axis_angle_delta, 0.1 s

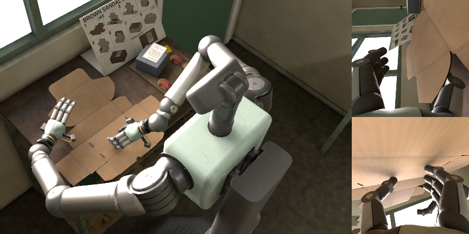R 500 -3 867, 62 39 -68, -36 91 20, 59, tips 0 -39 144, 23 38 146, 0 38 147, -23 38 147. L 702 88 938, 39 -92 -6, 8 10 -99, 101, tips 0 61 144, 23 -58 147, 0 -58 147, -23 -58 147. Base. Camera -224 608 2348, 34 -47 -81, -74 -67 8

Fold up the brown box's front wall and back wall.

right position: 0.0 0.0 -1.1; rotation: -0.31 0.83 0.46 0.5; gripper: 6.3; thumb: 0.0 -0.4 0.2; index: 0.0 0.0 0.2; middle: 0.0 0.0 0.0; ring: 0.0 0.0 0.0
left position: -1.6 -0.3 1.8; rotation: -0.19 -0.76 -0.62 10.5; gripper: 9.9; thumb: 0.0 -0.2 0.1; index: 0.0 0.0 0.0; middle: 0.0 0.0 0.0; ring: 0.0 0.0 0.0
base: 0.0 0.0 0.0
